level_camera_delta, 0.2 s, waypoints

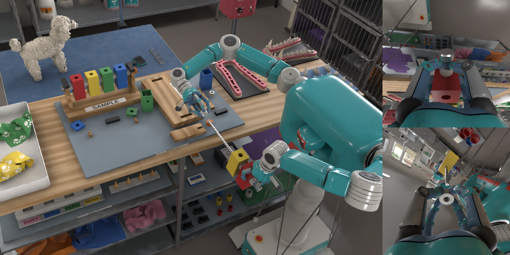R 109 1063 1216, 52 19 -83, 85 -18 49, 20, tips 0 -15 123, 16 0 123, 0 19 123, -18 0 122. L 302 1124 907, -14 97 21, -23 18 -96, 36, tips 0 10 121, 10 0 123, 0 -40 122, -40 0 123. Base. Camera 1256, 4 69 73, 100 -6 0

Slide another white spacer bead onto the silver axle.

R502503496500500500485t500512494i482501490m502481490r516501492 L500499500501500501485t502478485i462508464m509542478r543504477 B500500500
